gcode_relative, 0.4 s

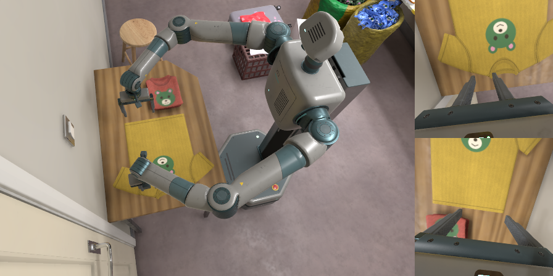R 720 -208 132, 0 0 -100, 100 0 0, 128. L 735 179 102, 0 0 -100, -100 0 0, 50. Base. Camera 654 552 1387, -17 -39 -90, -97 24 8

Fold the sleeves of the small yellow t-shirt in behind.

T1 G91 G1 X4.2 Y-0.4 Z-12.1 A0.0 B0.0 C0.0 S88.0
T2 G91 G1 X2.1 Y-0.2 Z-8.1
